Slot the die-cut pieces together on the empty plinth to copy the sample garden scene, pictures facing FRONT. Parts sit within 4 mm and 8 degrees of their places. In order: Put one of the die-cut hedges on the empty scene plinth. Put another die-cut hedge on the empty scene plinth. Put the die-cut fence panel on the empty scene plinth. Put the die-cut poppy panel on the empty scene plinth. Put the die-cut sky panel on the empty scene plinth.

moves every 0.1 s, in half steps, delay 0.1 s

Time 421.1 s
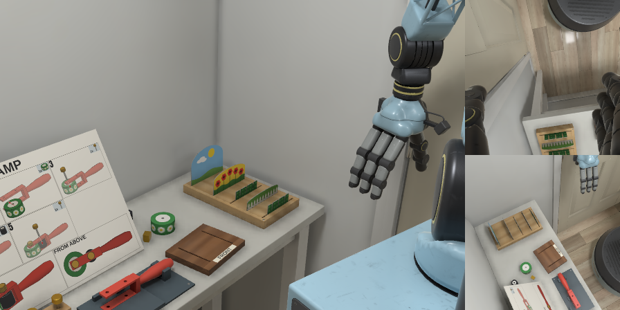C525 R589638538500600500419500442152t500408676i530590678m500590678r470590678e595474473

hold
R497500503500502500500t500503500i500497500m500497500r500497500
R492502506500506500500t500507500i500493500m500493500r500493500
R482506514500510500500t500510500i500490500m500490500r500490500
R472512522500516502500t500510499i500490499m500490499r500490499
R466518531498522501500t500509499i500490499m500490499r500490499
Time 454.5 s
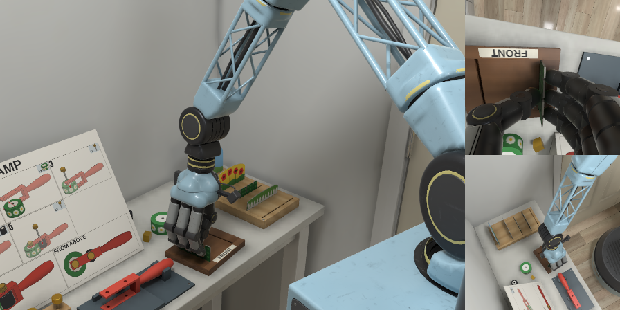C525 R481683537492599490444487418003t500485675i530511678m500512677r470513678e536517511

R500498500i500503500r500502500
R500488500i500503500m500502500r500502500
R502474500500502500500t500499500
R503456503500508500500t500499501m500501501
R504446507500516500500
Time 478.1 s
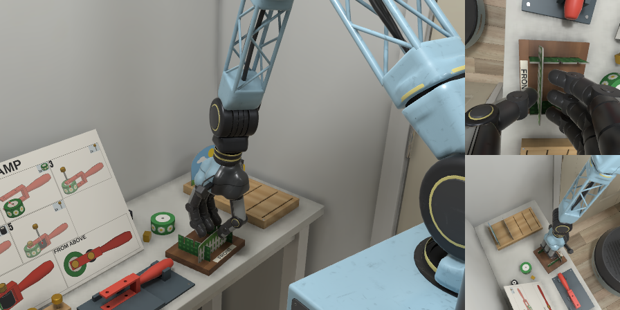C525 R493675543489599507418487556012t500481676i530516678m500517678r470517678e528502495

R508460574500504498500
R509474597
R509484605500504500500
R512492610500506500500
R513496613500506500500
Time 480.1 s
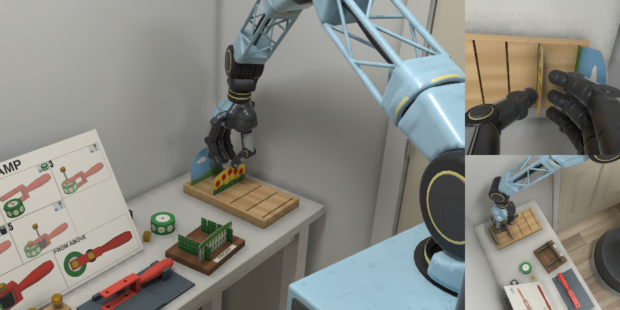C525 R502668614491599508424487564012t500481676i530516678m500517678r470517678e536531520

R500528502e488520505
R500530500t500502500i500498500m500498500r500498500e488520505
R500524498r500499500e496516507
R502516500t500507498i500496499m500496499r500497499
Rt500501500i500499500m500499500r500499500
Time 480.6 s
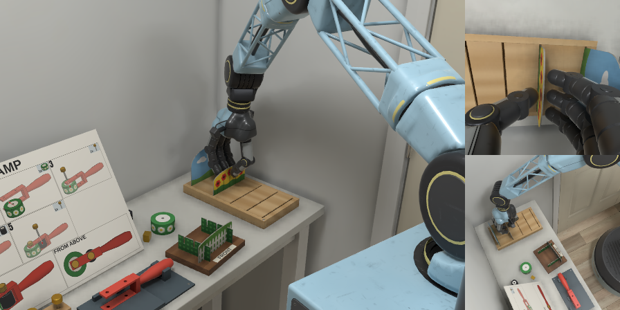C525 R502675615491599508424488564009t500483676i530515678m500515678r470516678e535535521

Rt500505498i500497499m500497499r500497499
Rt500499501i500499500m500499500r500500501
Rt500503501i500496500m500496500r500497500
Ri500496500m500496500r500496500
Rt500504500i500496500m500496500r500495500
Rt500502500i500496500m500496500r500496500
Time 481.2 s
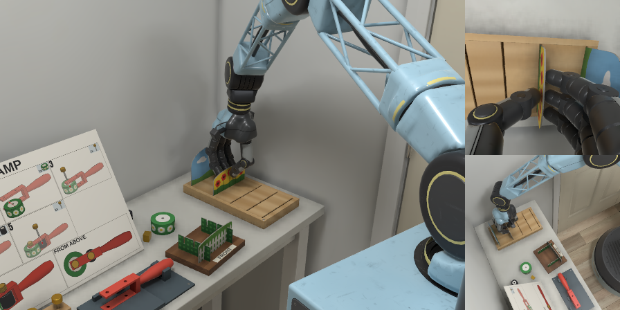C525 R501675615491599508424487564001t500487676i530511678m500511678r470512678e535536522

R500492500i500499500m500499500r500501500
R500480500t500509496i500496498m500497498r500497498
R500464500t500517492i500493496m500493497r500493497
R500454498t500521489i500490495m500490495r500490496
R500458500t500519490
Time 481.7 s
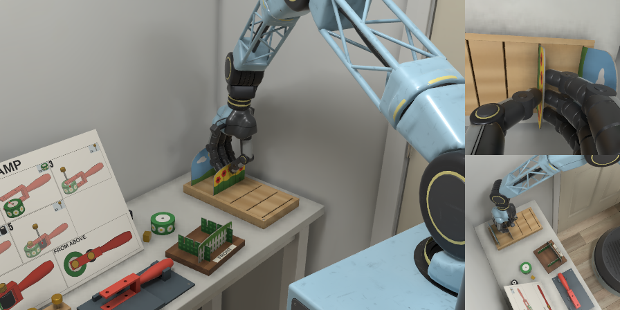C525 R501671615491599509424487564000t500489676i530509678m500509678r470510677e535533521

R500472500i500490496m500490496r500490496
R500488500
hold
hold
hold
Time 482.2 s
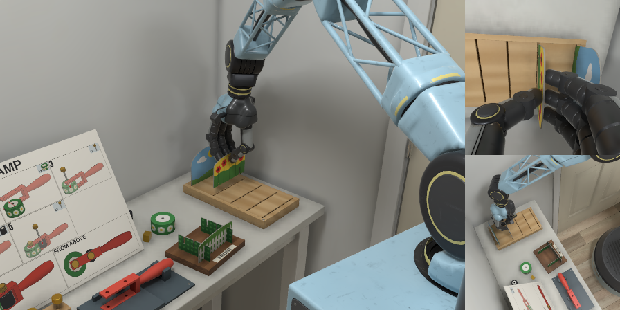C525 R501665615491599509424487564000t500489675i530509677m500509677r470509677e536529519

R500488494
R498478483
R492468457500498500500
R485470430
R480474408500496500500
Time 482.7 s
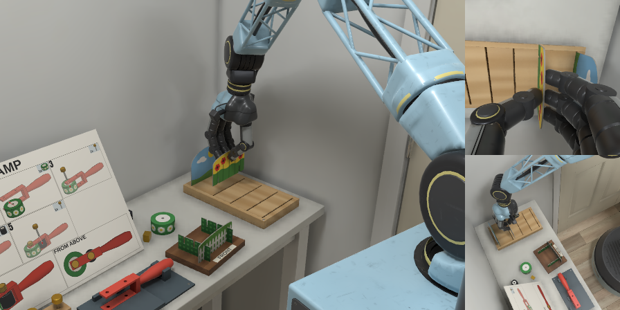C525 R500660608490599509424487563000t500489675i530509677m500509677r470509677e536524516

R478482398500496500500
R479488396500496500500
R479492394498494500500
R481496394498494500500
R481500396498496500500
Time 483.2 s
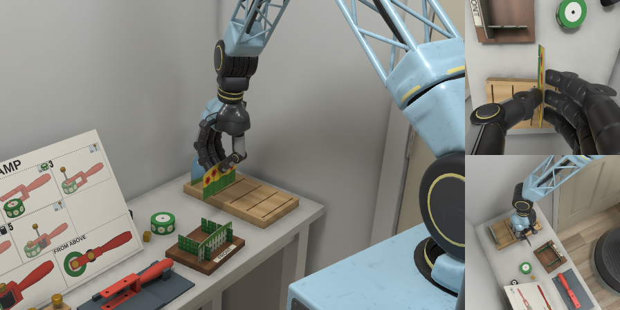C525 R494657581490599509421486560000t500489675i530509677m500509677r470509677e533507502

R481502396498496500500
R479502396500496500500
R482504401500496500500
R486504410498496500500
R489506435
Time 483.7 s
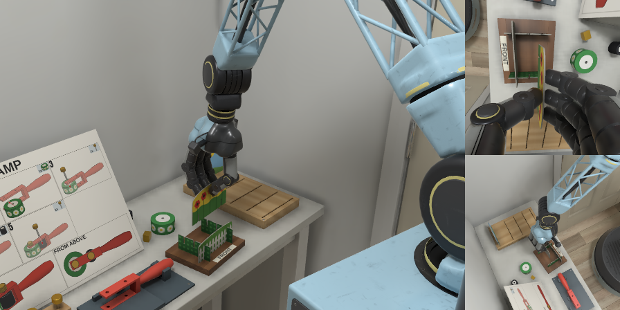C525 R489657554489599509419486557000t500489675i530509677m500509677r470509677e530496490

R495506462
R498504483
hold
R500500500
hold
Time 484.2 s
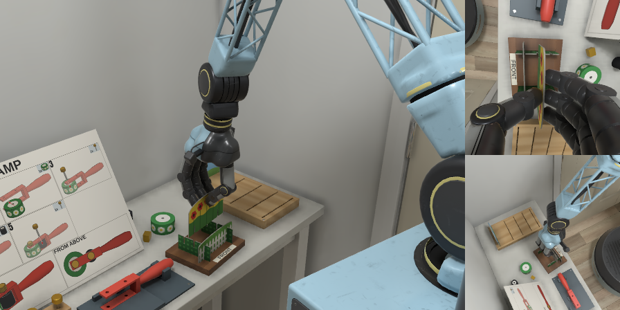C525 R488658546489599508419486557000t500489675i530509677m500509677r470509677e529494486

hold
R500504500
R500508500
R500508500
R500508500
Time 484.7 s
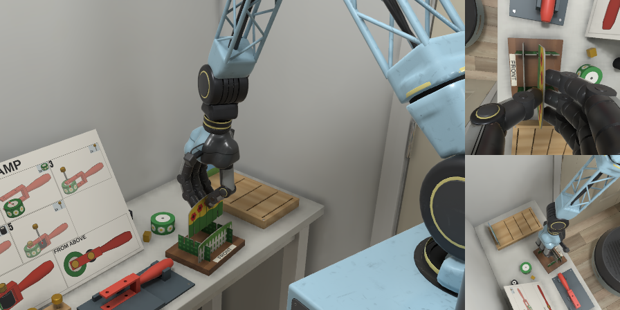C525 R487660546489599508419487557000t500489675i530509677m500509677r470509677e528495486

R500508500
R500510502
R500510500
R500510500
R500510500
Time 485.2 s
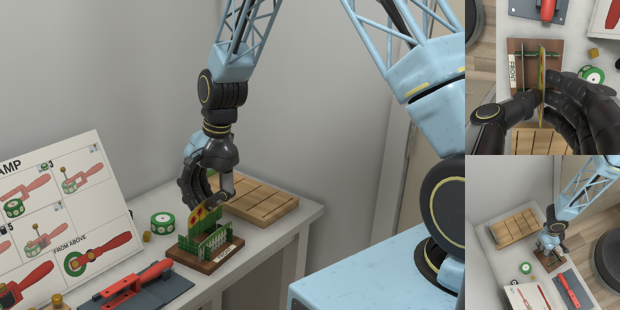C525 R487662546489599508419487557000t500489675i530509677m500509677r470509677e528496488

R500512500
R502512500
R502510500
R500510498
R500510498
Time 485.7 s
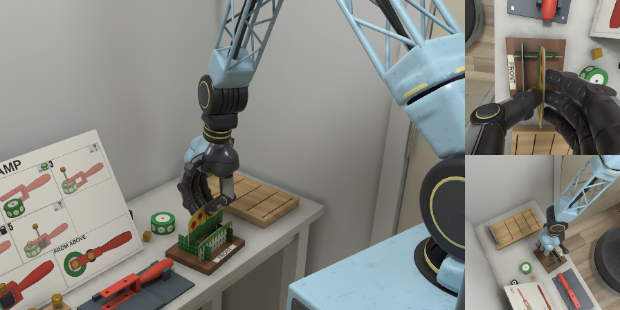C525 R488665547489599508419487557000t500489675i530509677m500509677r470509677e527498489

R500512500
R500512500
R500512500
R500510500
R500510500
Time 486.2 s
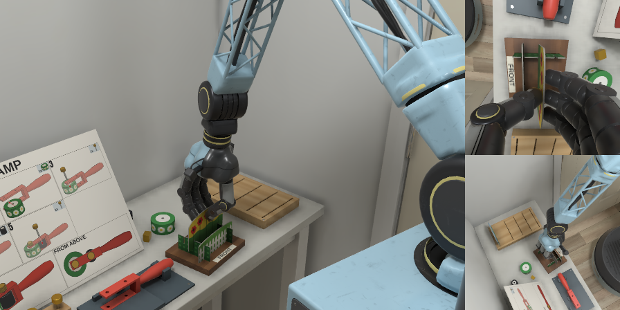C525 R488668546489599508419487557000t500489675i530509677m500509677r470509677e526500491

R500512500
R499512498
R500510498
R500510500
R500512500
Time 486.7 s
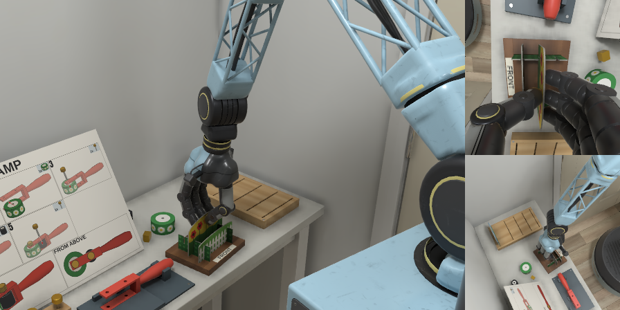C525 R488671546489599508419487557000t500489675i530509677m500509677r470509677e525502493

R500512500
R500508500
R500500500t500517492m500489496
hold
R500500500
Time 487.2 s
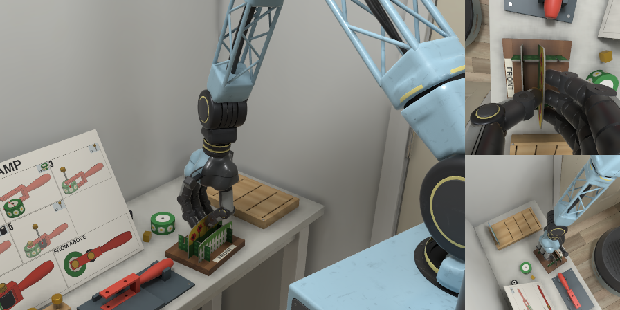C525 R487673546489599508419487557000t500489675i530509677m500509678r470509677e525503494

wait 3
Rt500514494i500492497m500492497r500492497
Rt500505498i500497499m500497499r500497499
Rt500499500i500501500m500501500r500501500
hold
Rt500499500i500501500m500501500r500501500
Ri500501500m500501500r500501500
Rt500497500i500503500m500503500r500503500
Rt500494500i500505500m500506500r500505500
Ri500505500m500505500r500505500
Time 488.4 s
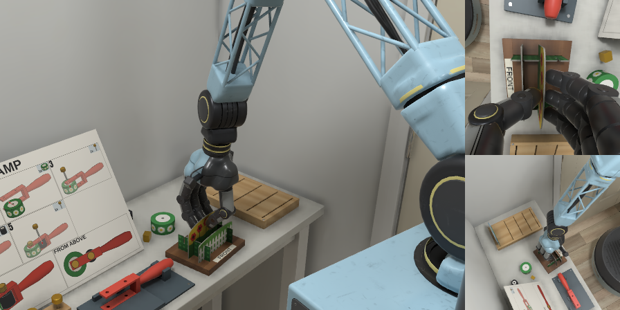C525 R487673546489599508419487557003t500486676i530512678m500512678r470512678e525503494

Rr500503500
hold
Ri500501500
R500498500
R500486500
R502472500
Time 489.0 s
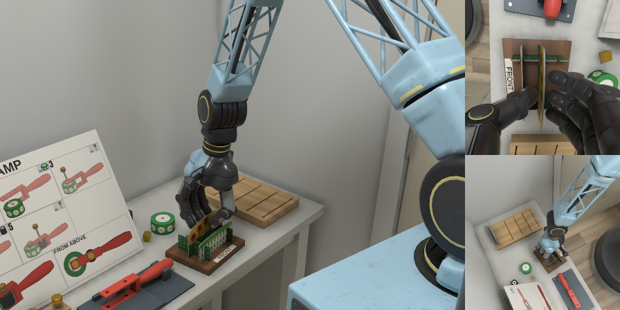C525 R487672546489599508419487557012t500481676i530516678m500516678r470516678e525503494

R501456504
R500450515
R498452543500502498500
R497460569
R496470592498502500500
